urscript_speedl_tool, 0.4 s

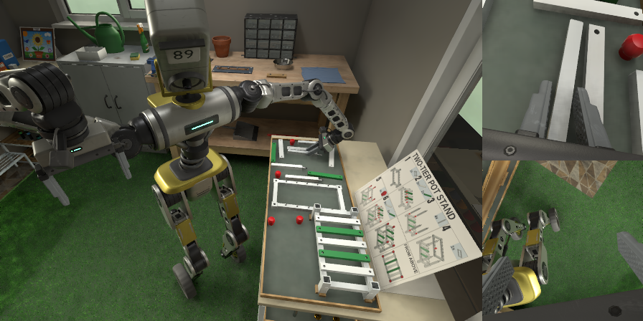R -298 370 354, 0 100 0, -80 0 -60, 110. L 342 811 1003, -70 70 13, 19 0 98, 24. Base. Camera 844, -1 66 76, 100 1 0

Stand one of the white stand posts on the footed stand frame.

speedl(in_tool([0.000, 0.000, 0.000, 0.00, 0.00, 0.00]), a=5) # right
rq_move(0) # right
speedl(in_tool([-0.006, 0.000, 0.016, 0.00, 0.00, 0.00]), a=5) # left
rq_move(199) # left
set_base([0.000, 0.000, 0.000])
